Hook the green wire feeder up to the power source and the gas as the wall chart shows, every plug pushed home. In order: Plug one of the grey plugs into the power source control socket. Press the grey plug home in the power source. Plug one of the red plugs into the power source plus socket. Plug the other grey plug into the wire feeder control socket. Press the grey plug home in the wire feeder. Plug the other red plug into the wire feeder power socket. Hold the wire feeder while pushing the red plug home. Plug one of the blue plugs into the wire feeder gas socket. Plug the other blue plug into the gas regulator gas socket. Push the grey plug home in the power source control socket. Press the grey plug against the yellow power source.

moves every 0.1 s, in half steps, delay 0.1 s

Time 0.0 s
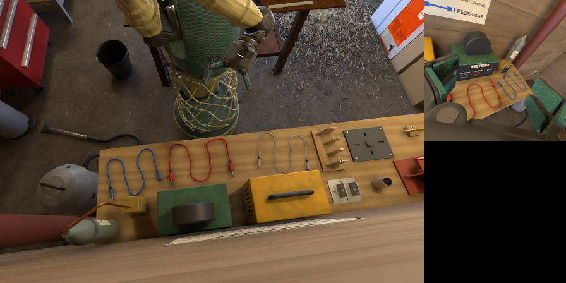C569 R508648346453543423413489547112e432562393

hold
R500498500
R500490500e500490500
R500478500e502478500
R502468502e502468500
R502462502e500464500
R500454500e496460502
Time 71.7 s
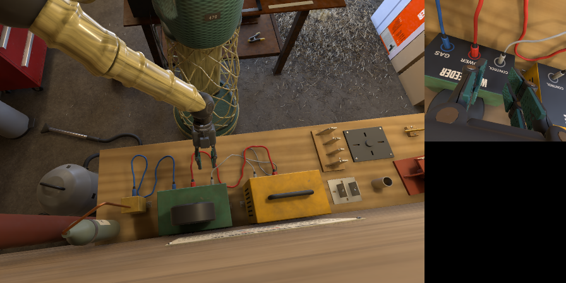C569 R498705307506580440599501511040e426560337

R618512504484500499500e613538478
R618512504478500497500
R616512502472498497500
R606516500472498497500
R588520495474498495500e598556497
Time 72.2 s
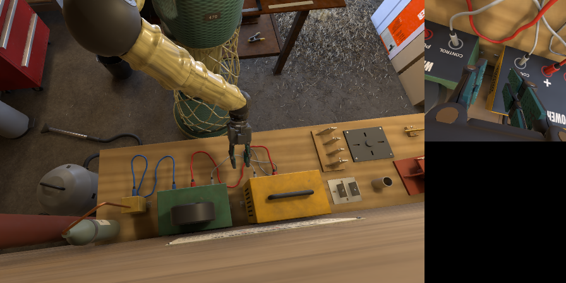C569 R531708308508568427599501511040e459571332

R560520488480500497500e564550496
R529518485488500498500e536534497
R508512488
hold
hold
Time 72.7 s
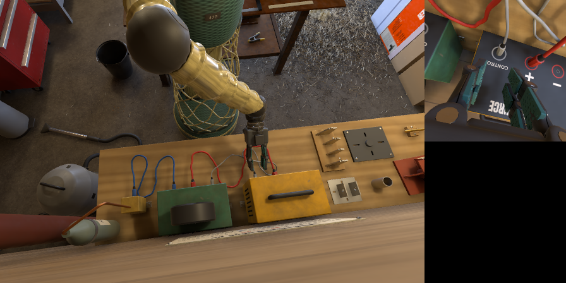C569 R546714305509557418599500511040e475581332

R500500500
hold
hold
hold
R496500500
hold
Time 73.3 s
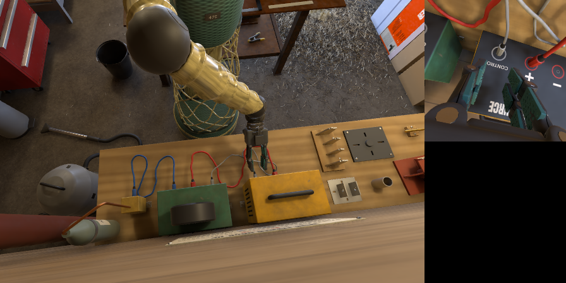C569 R545714305509556418599500511040e475582332

hold
hold
R502512492
R503526482
R505536474498500500500
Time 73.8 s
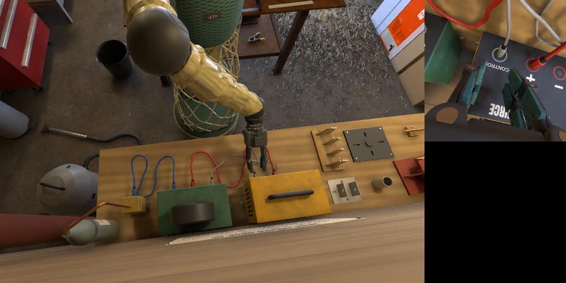C569 R545716304509556418599500511040e475582331

R505540472
R503536480
R502528490
R502520496
R500514496
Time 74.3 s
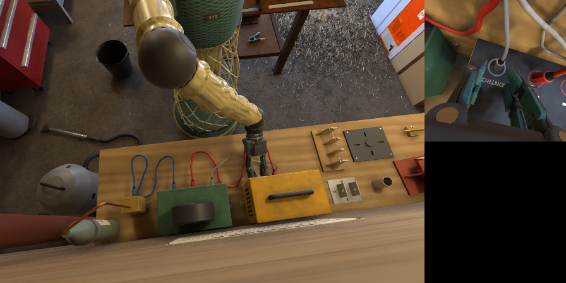C569 R546725299509556417599500511040e478591330

R500506496
hold
hold
R500500502500500500460
hold
hold
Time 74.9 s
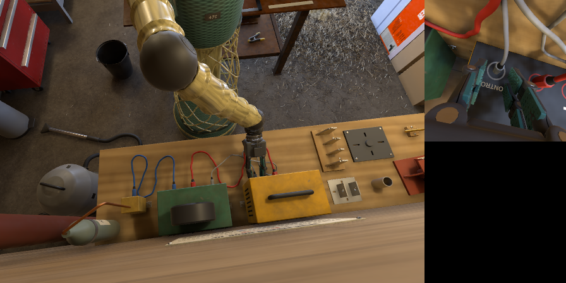C569 R546726298509556417599500511036e478593329

hold
hold
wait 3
R502498494
R502498488498502500500
R503500480494502498500
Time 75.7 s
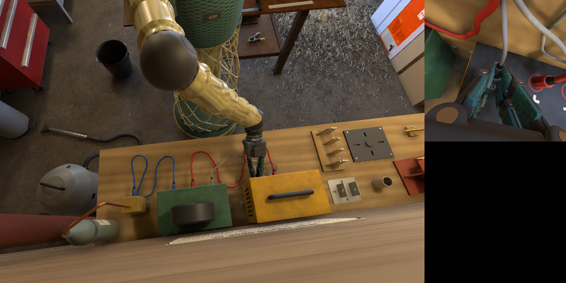C569 R546726298509556418599500511013e478593329

R503500472490504498500
R503500468
R503500464490502498500
R503500466492502498500
R503500470e496512496
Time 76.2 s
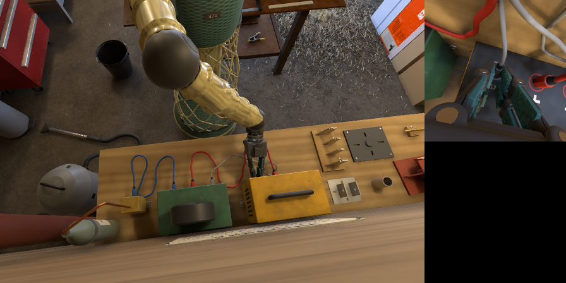C569 R547726298508555417600501510013e479593330

R501500478496502498500e494508496
R502500486500502498500
R502500488
hold
hold
R500500494
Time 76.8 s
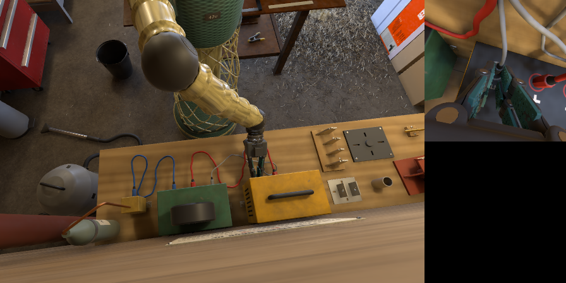C569 R547726298507555417600500509013e479593329

R498500500500500500500
hold
hold
R498500500500500500526
hold
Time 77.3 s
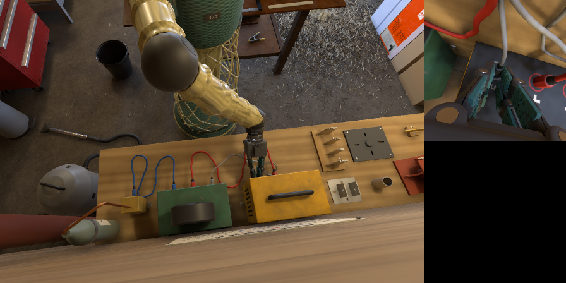C569 R547726298508555417600500510013e479593329

hold
R502500500
hold
hold
hold
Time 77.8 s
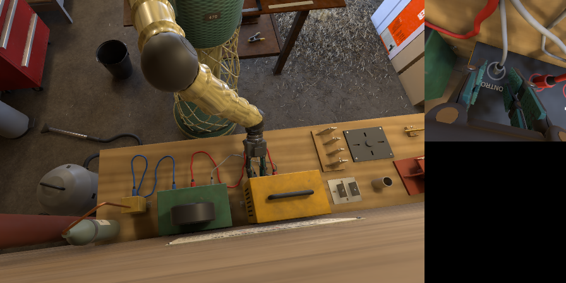C569 R546726298508555417600500510040e478593329

hold
R500490506
R498476514500502502530
R497454526504500502500
R497436536508500500500
R494424544518500501500e459420515
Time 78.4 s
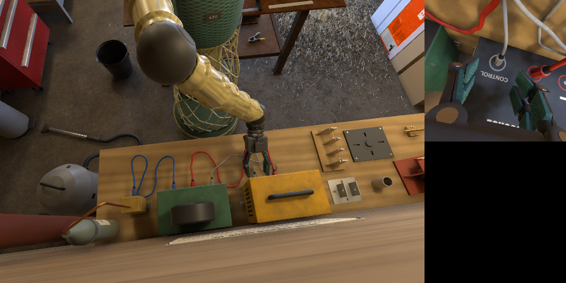C569 R546717303508558419600500509070e477584331

R492420550528498503500e441412518
R494422552534498503500e435410522
R494426550536498503500e435416524
R497442540530498503500e449438520
R499464524520498501500
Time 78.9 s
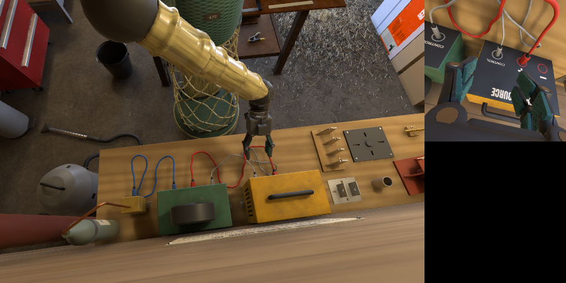C569 R544698315507577436599500511070e463565336

R500484510510500502500
R500496502
hold
hold
hold
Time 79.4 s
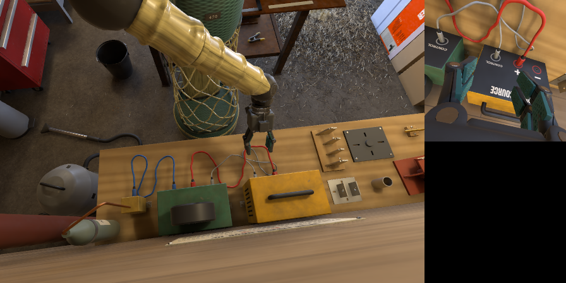C569 R544695318507581441599500512070e459560338

hold
hold
hold
hold
hold
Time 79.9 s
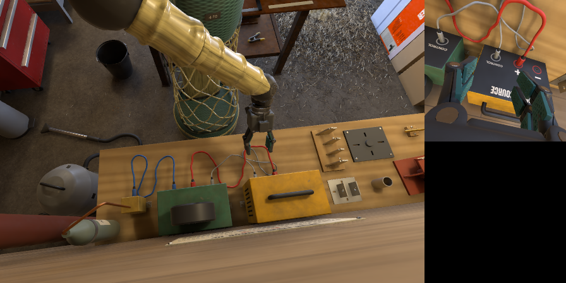C569 R544695318507581441599500512070e459560338

hold
hold
hold
hold
hold
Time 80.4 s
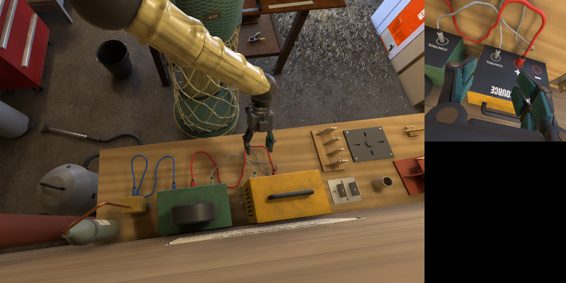C569 R544695318507581441599500512070e459560338

done
